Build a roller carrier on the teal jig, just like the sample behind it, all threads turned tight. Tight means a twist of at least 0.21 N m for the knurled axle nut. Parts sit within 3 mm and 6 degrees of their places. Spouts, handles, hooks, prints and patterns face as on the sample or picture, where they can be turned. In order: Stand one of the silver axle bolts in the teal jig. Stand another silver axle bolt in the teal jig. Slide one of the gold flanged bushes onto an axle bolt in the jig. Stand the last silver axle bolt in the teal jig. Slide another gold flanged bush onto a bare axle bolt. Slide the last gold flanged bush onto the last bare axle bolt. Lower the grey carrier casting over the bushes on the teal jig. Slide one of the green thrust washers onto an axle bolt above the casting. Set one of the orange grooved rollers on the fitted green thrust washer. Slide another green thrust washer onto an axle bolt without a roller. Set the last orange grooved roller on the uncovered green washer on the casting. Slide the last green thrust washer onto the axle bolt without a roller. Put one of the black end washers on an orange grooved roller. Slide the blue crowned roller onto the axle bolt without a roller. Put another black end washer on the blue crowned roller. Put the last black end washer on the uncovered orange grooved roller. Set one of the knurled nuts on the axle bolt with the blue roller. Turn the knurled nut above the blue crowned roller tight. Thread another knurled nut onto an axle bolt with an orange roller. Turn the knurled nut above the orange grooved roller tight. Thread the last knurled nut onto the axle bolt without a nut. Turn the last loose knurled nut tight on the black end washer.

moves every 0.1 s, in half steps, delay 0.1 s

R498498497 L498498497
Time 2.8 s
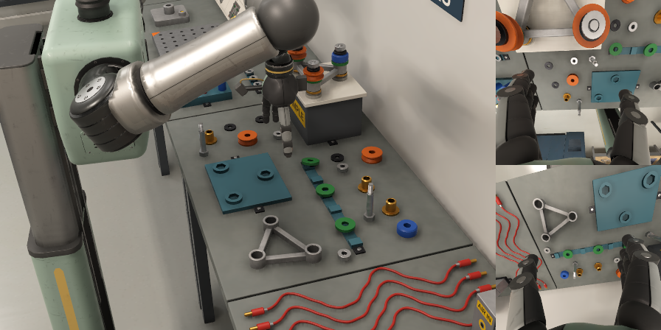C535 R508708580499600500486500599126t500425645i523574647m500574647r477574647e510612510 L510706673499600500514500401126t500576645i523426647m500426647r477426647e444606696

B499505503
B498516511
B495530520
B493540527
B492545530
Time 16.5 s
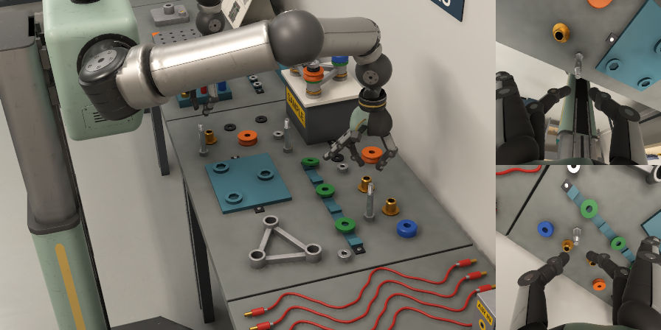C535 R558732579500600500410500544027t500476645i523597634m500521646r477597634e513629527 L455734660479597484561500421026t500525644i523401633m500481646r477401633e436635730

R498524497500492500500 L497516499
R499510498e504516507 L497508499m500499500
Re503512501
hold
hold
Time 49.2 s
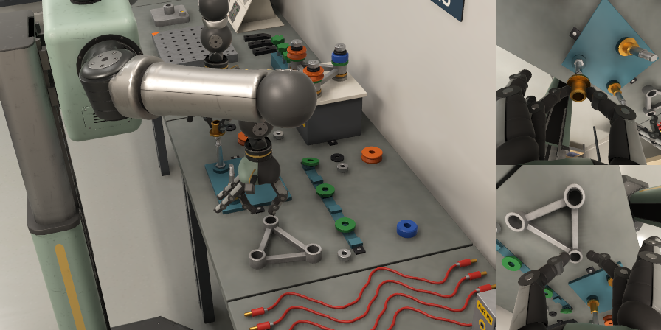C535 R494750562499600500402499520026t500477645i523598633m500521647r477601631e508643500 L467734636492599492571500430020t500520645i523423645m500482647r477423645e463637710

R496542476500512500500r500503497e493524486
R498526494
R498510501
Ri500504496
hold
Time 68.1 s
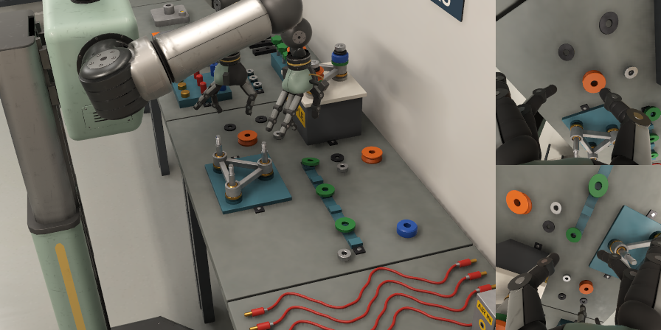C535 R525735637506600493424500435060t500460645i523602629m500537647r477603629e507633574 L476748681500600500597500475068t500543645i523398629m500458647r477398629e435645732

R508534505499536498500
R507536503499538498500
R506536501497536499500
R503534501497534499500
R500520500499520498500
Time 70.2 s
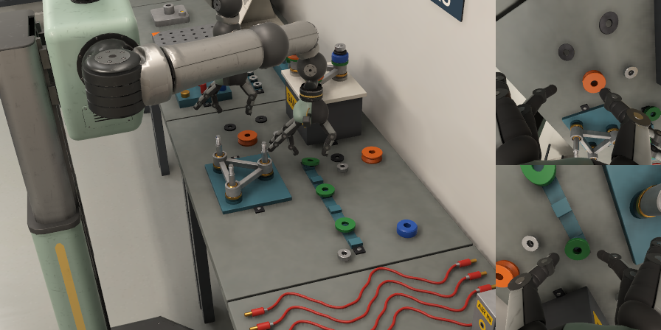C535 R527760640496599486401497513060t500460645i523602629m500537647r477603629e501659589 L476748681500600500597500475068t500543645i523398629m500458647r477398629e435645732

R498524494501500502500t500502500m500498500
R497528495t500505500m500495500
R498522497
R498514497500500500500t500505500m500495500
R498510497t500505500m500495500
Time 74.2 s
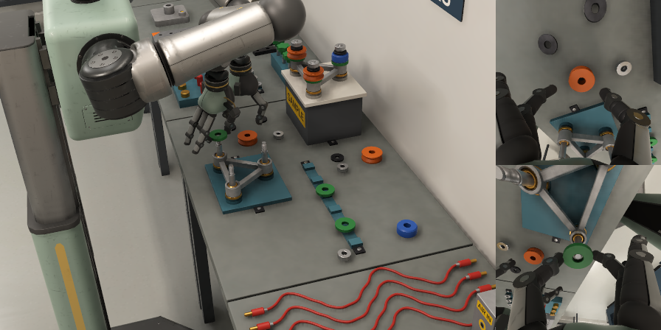C535 R468741636493599509421500439041t500469645i523586642m500528647r477579645e509636573 L484755675499600500597501475068t500543645i523398629m500458647r477398629e445647727

R496520498 L499522498
R496524498 L499508498
R498522497
R499518496
R501522497
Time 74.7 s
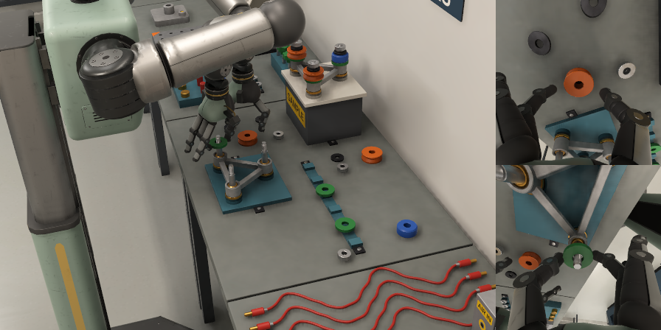C535 R467747636493599509421500439041t500469645i523586642m500528647r477579645e509640574 L485759675500600500597500475068t500543645i523398629m500458647r477398629e447650726

R499528498
R499528498e501514504
R498522497t500509498i500502499m500485496
R499514498t500503499i500501500m500495499
R499510498t500499500m500501500 L498500497
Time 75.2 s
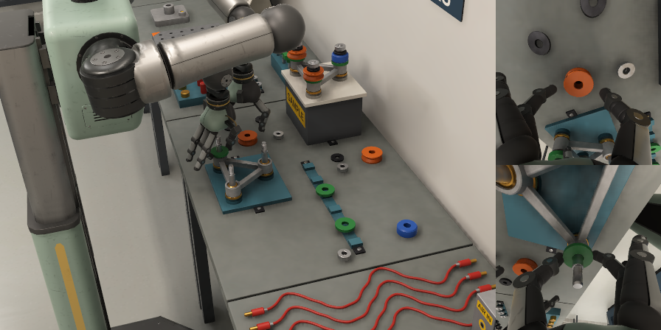C535 R467754636493599509421500439041t500469645i523586642m500528647r477579645e508644576 L485759675500600500597500475068t500543645i523398629m500458647r477398629e447650726

Ri500499500
Rt500499500
Rt500499500m500501500
R498498497t500497500i500504497m500503500r500502499
R498496497t500493500i500506496m500508500r500509495
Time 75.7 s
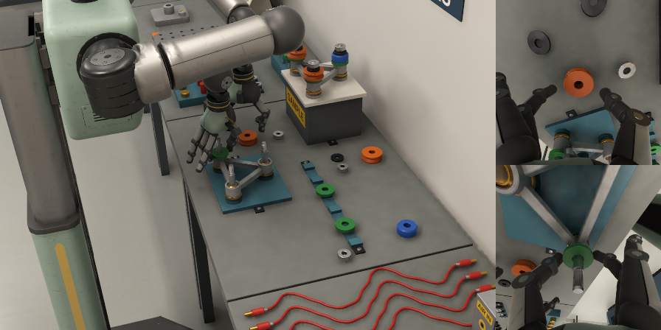C535 R467755636493599509421500439046t500467645i523581645m500530647r477579645e508645576 L485759675500600500597500475068t500543645i523398629m500458647r477398629e447650726

R499492498t500492500i500512492m500508500r500515490
R499478498t500495500i500518487r500516489
R501460497i500515489m500502500r500513491
R512438492499502498500i500511492r500509493
R525426484496504498500i500506495r500506495
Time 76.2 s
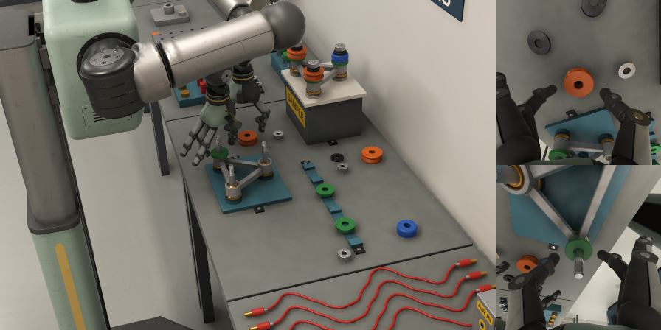C535 R468748636493599509421500439060t500461645i523592638m500538647r477598633e509642575 L485759675500600500597500475068t500543645i523398629m500458647r477398629e447650726

R547434474496504498500i500504497
R565456465i500504497r500503498
R581476459499504498500e513474439
R586492456496504498500i500504496r500503497
R586504456496504498500i500504496
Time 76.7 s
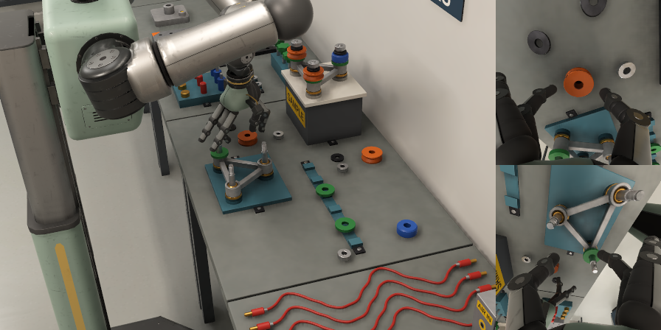C535 R485736628495600507418500442060t500461645i523597634m500538647r477601631e512631562 L485759675500600500597500475068t500543645i523398629m500458647r477398629e447650726

R586510456498504497500
R586516456498504497500i500503498
R586518456496504498500
R584522457i500504497
R584526457498504497500i500504496
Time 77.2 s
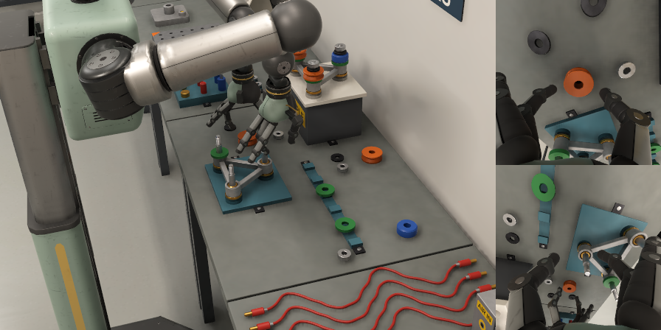C535 R509740616497600504417500445060t500461645i523599633m500538647r477603629e514632549 L485759675500600500597500475068t500543645i523398629m500458647r477398629e447650726

R581530459498504497500e504512483
R581536459496504498500i500503497
R571546463498504497500i500502498
R557556470498504497500
R535554480498504497500
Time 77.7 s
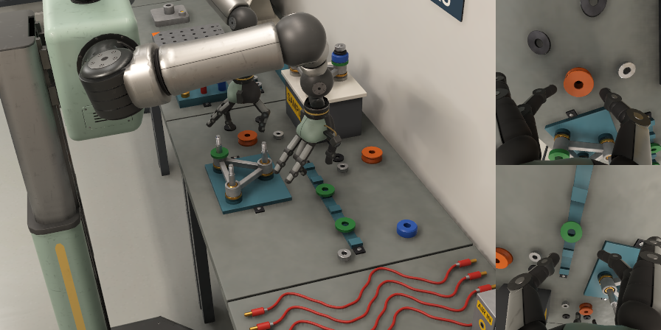C535 R530751606499600502415500448060t500461645i523599633m500538647r477603629e516637544 L485759675500600500597500475068t500543645i523398629m500458647r477398629e447651726

R513544491498504497500
R502526496i500503498
R497508499
R497500499i500504496
R499498498500500500500i500503497
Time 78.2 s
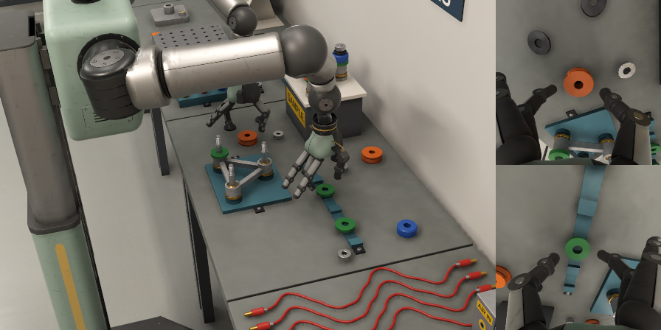C535 R534759605500600500414500449060t500461645i523600632m500538647r477603629e517643545 L485759675500600500597500475068t500543645i523398629m500458647r477398629e447651726

R499498498
hold
L499500498
L497510499
L496524498t500498500m500501500
L498532497t500495500m500505500
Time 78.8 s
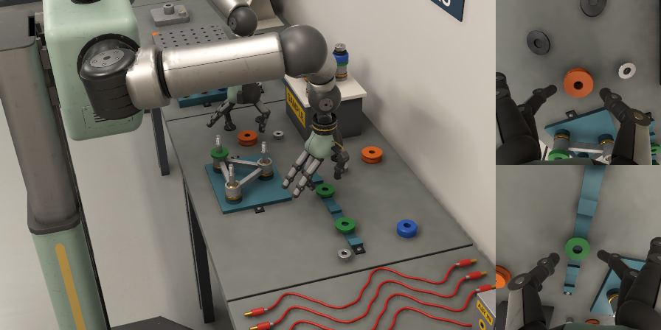C535 R534759605500600500414500449060t500461645i523602629m500538647r477603629e517643546 L485760675500600500597500475068t500543645i523398629m500458647r477398629e447651726

L501532497
L499524498t500495500m500505500
L499512498t500495500m500505500
Lt500495500m500505500
Lt500495500m500505500
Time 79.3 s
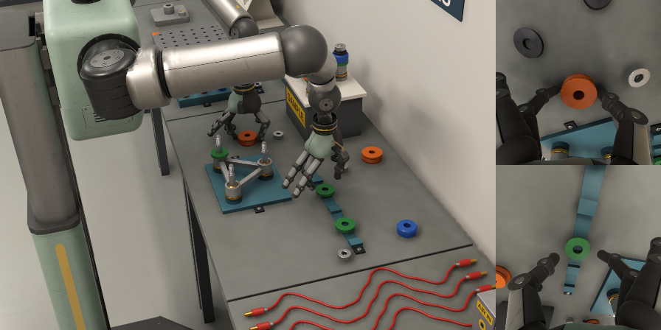C535 R534759605500600500414500449060t500461645i523602629m500538647r477603629e517643546 L485767675499600500597501475057t500538645i523398629m500464647r477398629e448655725

Lt500495500m500505500
Lt500495500m500506500
Lt500498499m500504499
Lt500494498i500503503m500511497r500503503
L497494499t500489497i500506505m500517495r500506505
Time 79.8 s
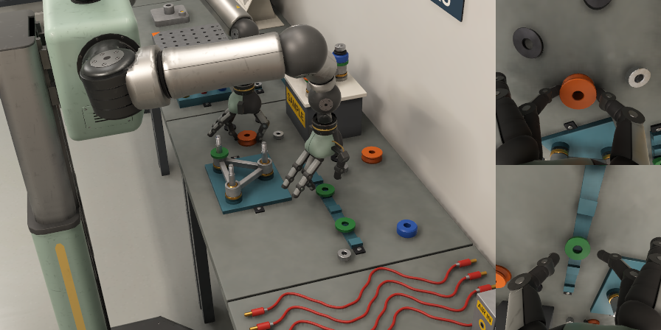C535 R534759605500600500414500449060t500461645i523602629m500538647r477603629e517643546 L485767675500600500597500475048t500534645i523398629m500468647r477398629e448655725

L497488499t500488497m500518495
L498472497t500487497i500506505m500519495r500506505
L497454495t500488498i500506505r500506505e499472503
L496428493i500507505r500507505e493456504
L492408488i500507505r500507505e492448503
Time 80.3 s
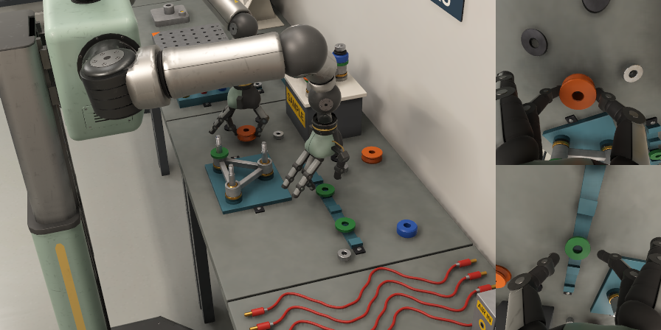C535 R534759605500600500414500449060t500461645i523602629m500538647r477603629e517643546 L485762675500600500597500475045t500532644i523405635m500470646r477405635e447652725

L487398473
L477408458i500504503r500504503
L470424439500500500500e522448476
L463442421i500501500r500501500e538442463
L457462411e552460452
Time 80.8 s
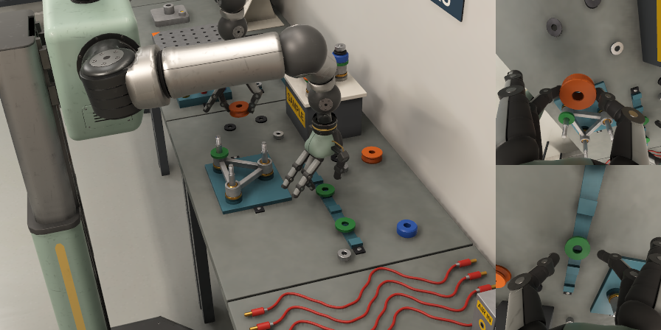C535 R534759605500600500414500449060t500461645i523602629m500538647r477603629e516643546 L480738666500600500597500475045t500532644i523412641m500470646r477412641e447638724

L455476405e563476440
L455488405
L457500411
L467514435
L482520464
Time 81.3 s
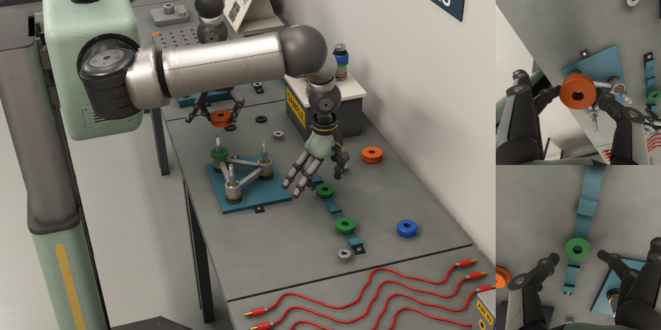C535 R534759605500600500414500449060t500461645i523602629m500538647r477603629e517643546 L469732641500600500597500475045t500532644i523417644m500470646r477417644e464631707

L490516485
L496508498
hold
hold
hold
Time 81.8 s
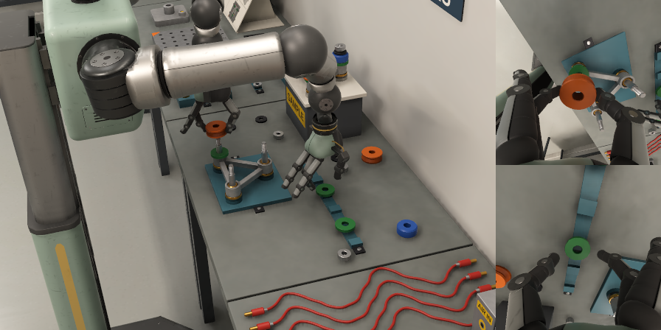C535 R534759605500600500414500449060t500461645i523602629m500538647r477603629e517643546 L467736637500600500597500475045t500532644i523417644m500470646r477417644e469634703

R499512498 L502504499499500503500
R498524501t500502500m500498500 L503510501499500506500
R498528501t500505500m500495500 L501512502
R498522501m500495500 L500512500
R497514499t500505500m500495500 L498514497
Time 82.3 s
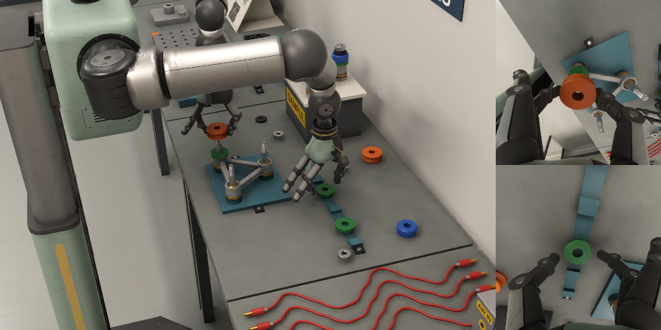C535 R534764605500600500414500449057t500462645i523602629m500536647r477603629e517646547 L468738637497600499597502475045t500532644i523417644m500470646r477417644e469636703

R496510498t500505500m500495500 L496516498
Rt500505500m500495500 L497520499
Rt500505500m500495500 L499524498
Rt500505500m500494500 L499522498
Rt500503499i500499501m500493498r500499501 L499518498
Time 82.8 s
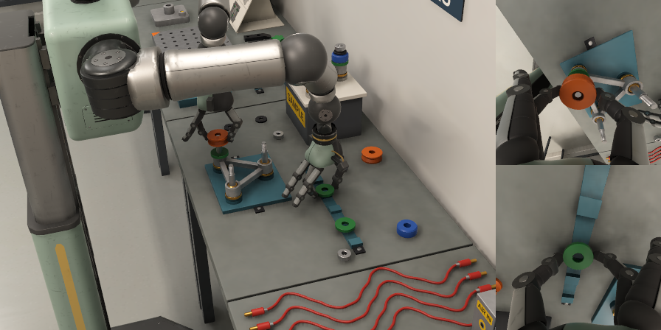C535 R534766605500600500414500449044t500468645i523602629m500530647r477603629e517648548 L467743637497600499597502475045t500532644i523417644m500470646r477417644e470640703

R499494498t500507498i500495504m500486496r500495505 L497520499
R499488498t500511497i500494505m500481494r500494505 L497522499e503512498
R497472499500504500500t500512497i500494505r500494505 L497520499
R494454499500508500500t500513497i500494505m500482495r500494505 L497516499t500491498i500495497m500514497r500495497
R489430498500514500500i500493505r500494505 L499510498t500497499i500498499m500505499r500498499
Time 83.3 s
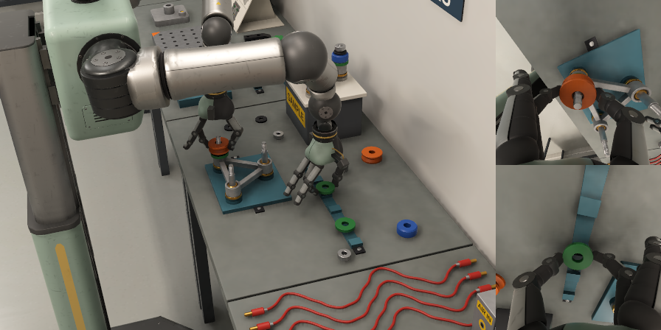C535 R534764605500600500413500450041t500469645i523597634m500528646r477597634e517646547 L467749637497600499597502475045t500532644i523417644m500470646r477417644e471644702

R480410499500520500500i500493505r500493505e494442480 L499504498t500501500i500500501m500499500r500500501
R459408496500524500500i500493504
R437416495500524500500i500493504 Lt500501500i500501500r500501500
R417436494500524500500i500493504r500496502 Lt500501500i500499500m500499500r500499500
R405454493498524501500i500493504r500496502 Lt500504500i500494497m500497500r500494497
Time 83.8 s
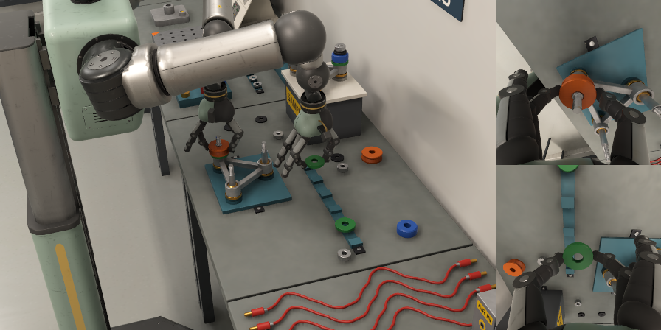C535 R526742604501600501406501467041t500469645i523587641m500528646r477589640e515633540 L468751637497600499597502475048t500534644i523418644m500468646r477418644e471645702

R399470494499522503500i500494503r500495503 Lt500508500i500490494m500492500r500490494
R394480495501522502500r500495503e498492504 L498498501t500511500i500487491m500489500r500487491
R394488495500524500500e500496512 L498496501t500508501m500491501
R394492495498524501500i500498501r500498501e501500523 L497492499t500504500i500495496m500496500r500495496
R393500493499524503500e501504531 L497476499t500501500i500495496m500500501r500495496
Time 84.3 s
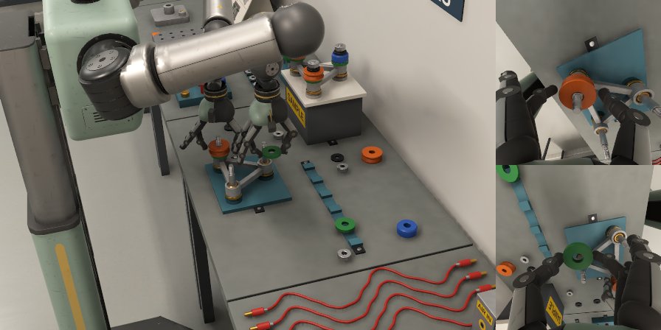C535 R499734602501600501401501489041t500469645i523579644m500528646r477582644e514629538 L468751637497600499597502475067t500543645i523405636m500458646r477405636e471645702

R402506492501524502500 L499458498500498500500i500495495m500501500r500495495
R425516494500524500500 L506434498497488499500i500494495r500494495
R456522498498522501500r500499500 L516418502496478501500
R478516500 L538424504496470501500
R494508499501504502500 L562444503496466501500
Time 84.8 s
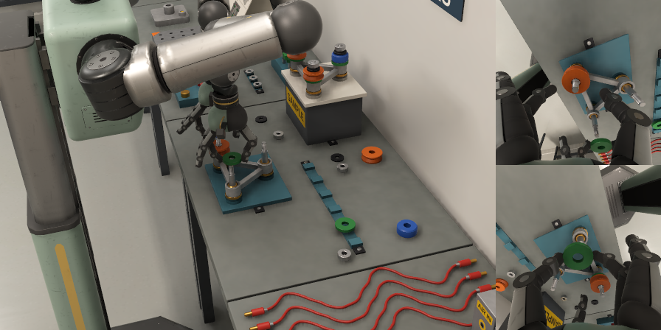C535 R477737601501600500401501511041t500469645i523578645m500528646r477581644e515632548 L469737637498600497599502484068t500543645i523399631m500458647r477399631e467636705

Rr500497501 L581466504494464502500e484480513
L591484505493464500500
L593498504494466499500
R497498499 L591506505493466497500
L593510507493466497500
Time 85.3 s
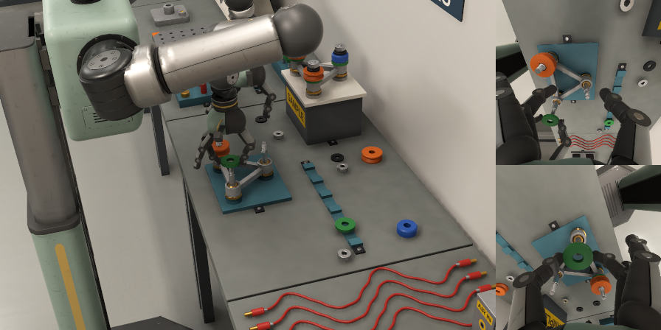C535 R476738601500600500401500512041t500469645i523578645m500528646r477578645e515634548 L492729638499600491599502516068t500543645i523397629m500458647r477397629e464632708

L591514508495466496500
L591518505495466496500
L590520503495464496500e522516476
L591520505495464496500e523516473
L591520505497466495500
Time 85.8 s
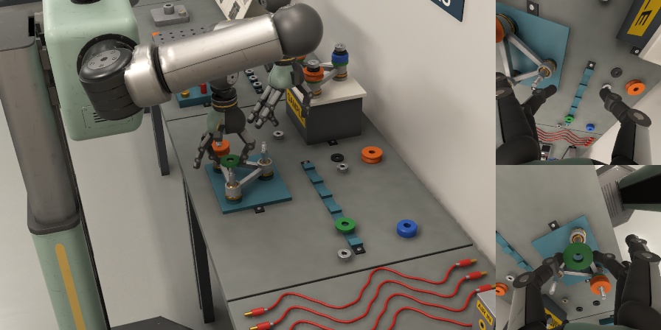C535 R476738601500600500401500512041t500469645i523578645m500528646r477578645e515633548 L517734641505599487588502548068t500543645i523397629m500458647r477397629e469638703

L589524504497466495500
L589524504496464493500
L587526505496466493500
L589528504496466493500
L586532504497466492500
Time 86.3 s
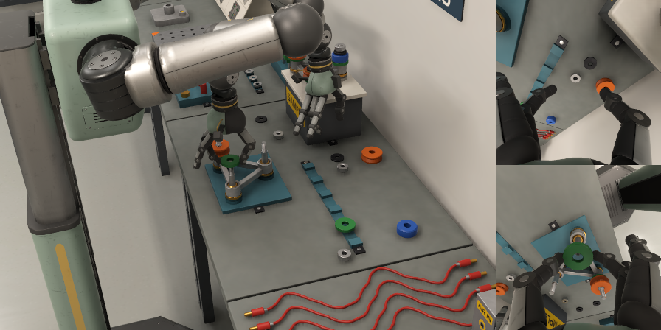C535 R476738601500600500401500512041t500469645i523578645m500528646r477578645e515634548 L543741643513598486568501574068t500543645i523397629m500458647r477397629e476645694

L584536505498464494500
L579544504498464494500
L568550501497466492500
L546550501497466492500
L520542501500468493500
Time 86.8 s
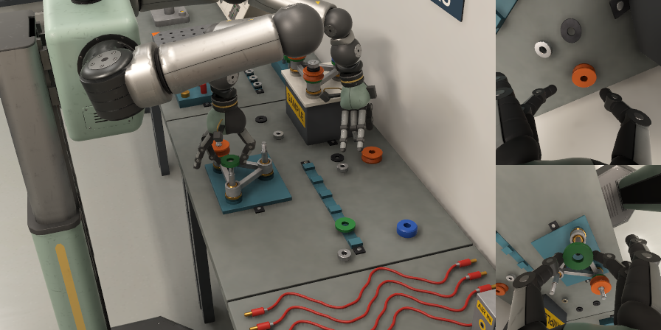C535 R476738601500600500401500512041t500469645i523578645m500528646r477578645e515634548 L566753644522597489540501592068t500543645i523397629m500458647r477397629e483657677

L504526499501480494500
L497510499
hold
L497498499500500500500
L497498499
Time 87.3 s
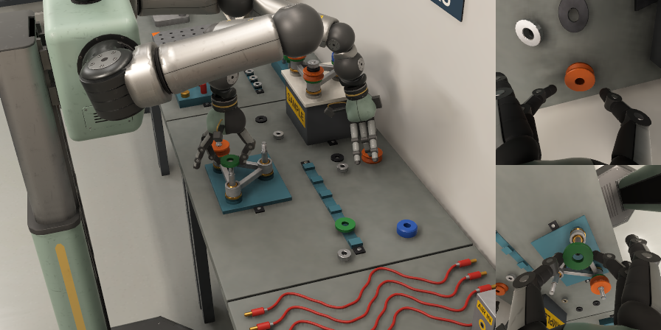C535 R476738601500600500401500512041t500469645i523578645m500528646r477578645e515633548 L569759644527596493526500597068t500543645i523397629m500458647r477397629e484663673

hold
hold
hold
L496496501
R497498502
hold
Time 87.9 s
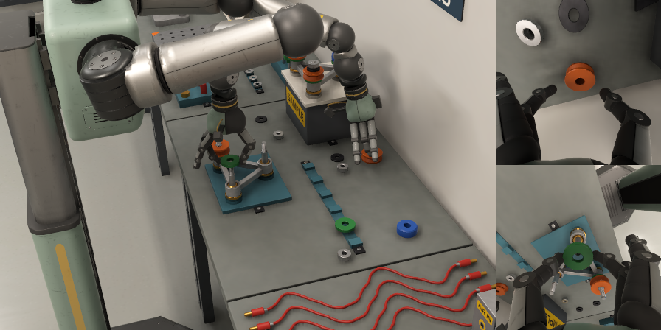C535 R476738601500600500401500512041t500469645i523578645m500528646r477578645e515634548 L569759644527596493525500597068t500543645i523397629m500458647r477397629e484663673

L496498501
hold
hold
R499502498
R500506500
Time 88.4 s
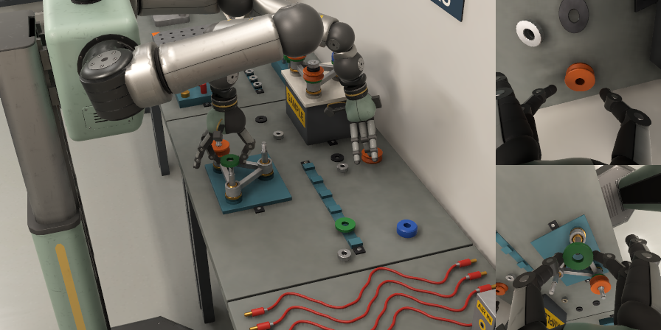C535 R476738601500600500401500512041t500469645i523578645m500528646r477578645e515633548 L569759644527596493525500597068t500543645i523397629m500458647r477397629e484662673

R500510500
R497512499499500498500 L497500499
R497514499 L497512502
R498516501 L498524504t500498500m500502500
R498520501 L497532502t500495500m500505500
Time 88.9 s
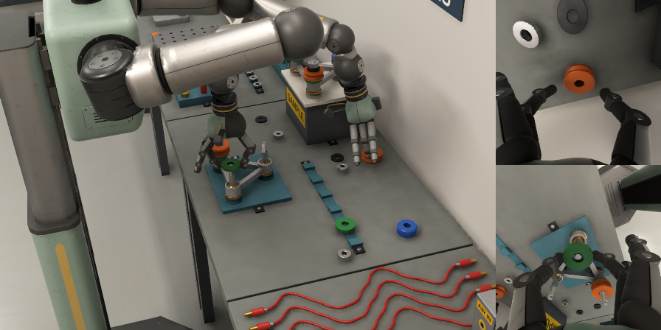C535 R476741601500600500401500512041t500469645i523578645m500528646r477578645e515636550 L569761645527596493525500597068t500543645i523397629m500458647r477397629e484663673

R497524499 L497534499
R497522499 L497524499t500495500m500505500
R497518499 L497510499t500495500m500505500
R499522498 Lt500495500m500505500
R497528499 Lt500495500m500505500
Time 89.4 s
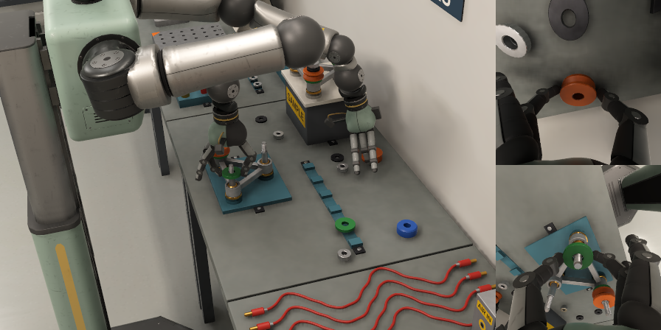C535 R476748601500600500401500512041t500469645i523578645m500528646r477578645e516641551 L569768645527596493526500597055t500537645i523397629m500465647r477397629e484668670

R498528501 L496498501t500495500m500505500
R498522501t500510498m500487497 Lt500495500m500505500
R497514499t500503499m500495499 Lt500499500m500502500
R497508499t500499500m500501500 Lt500496499i500501501m500508498r500501501
R497504499 L497494499t500491498i500504504m500516496r500504504
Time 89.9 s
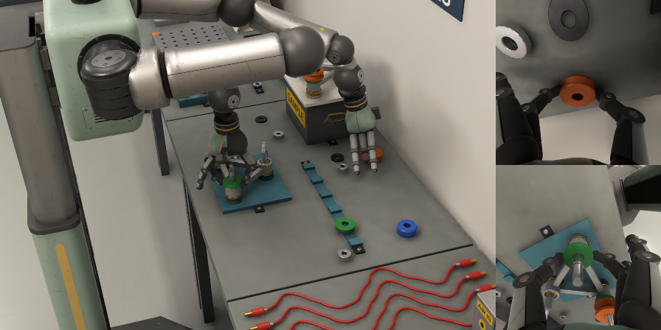C535 R476754601500600500401500512043t500469645i523578645m500529647r477578645e516646552 L569768645527596493525500597048t500534645i523397629m500468647r477397629e484668670

Rt500499500e500496500 L497488499t500488497i500508507m500519495r500508507
Rt500499500m500500499 L497472499
Rt500497500m500502500 L493456500500502500500t500487497i500507505m500519495r500507505
R497496499t500492500i500508496m500508500r500508496 L485430495500506500500t500488498i500506505r500506505
R499492498t500492500i500514492m500508500r500516491 L476410489500510500500i500505504r500505504e495438539
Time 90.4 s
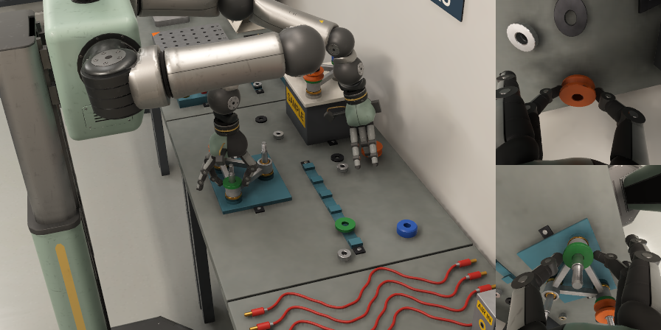C535 R476754601500600500401500512047t500466645i523578645m500531646r477578645e516646552 L568761645526596493527500596045t500532644i523407637m500470646r477407637e484665673

R499482496500498500500t500495500i500516491m500506500r500517490 L459410484500510500500i500506504r500506504
R502470489500494500500i500513491r500515490 L439418475500510500500i500504502r500504502
R516468466500492500500i500511491r500510492 L423436466500508500500i500501500r500501500
R534472442500490500500i500505496r500507495 L416454462500508500500
R554482429500488500500i500508493 L411464458499510503500
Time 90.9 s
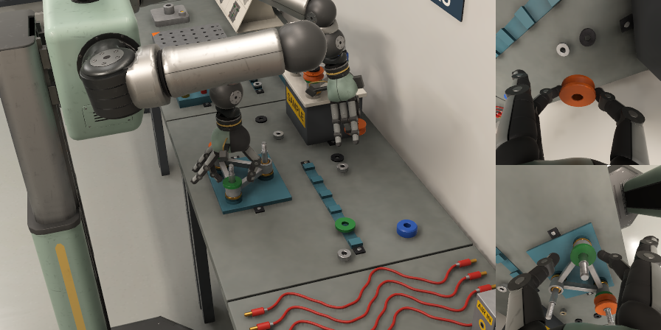C535 R479748596500600500400500508060t500460645i523596635m500538646r477599632e516641547 L554740638527596491535499594044t500532644i523416643m500470646r477416643e480650688

R567492428500488500500e493482390 L409472456499510503500
R575498432500488500500i500504496r500501499e486486397 L408480457500510500500e488486522
R581502438500488500500i500503497e482492407 L405484457500510500500e488488515
R584504445499488498500i500503497 L404486460501508502500e493492512
R586506453499488498500 L406488458499508503500e498496504
